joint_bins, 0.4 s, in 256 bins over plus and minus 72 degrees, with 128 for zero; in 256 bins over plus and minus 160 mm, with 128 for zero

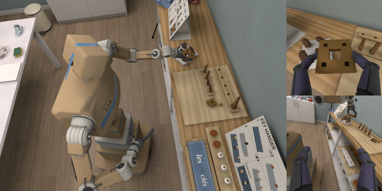R joints 2 44 -23 116 -53 9 107, 269 -94 124, 11 94 -33, 98 -5 19, 126, tips 0 -74 146, 0 74 147. L joints 18 30 -5 96 12 -74 125, 525 531 146, 59 49 -65, 64 -77 0, 85, tips 0 54 146, 0 -48 147. Torso joints 543. Base. Camera 469 -559 1381, -15 49 -86, 99 14 -9

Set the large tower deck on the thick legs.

128 128 128 128 128 128 128 255 128 128 128 128 128 128 133 126 156 113 115 135 116 142 128 128 128 128 128 128 128 128 128 128
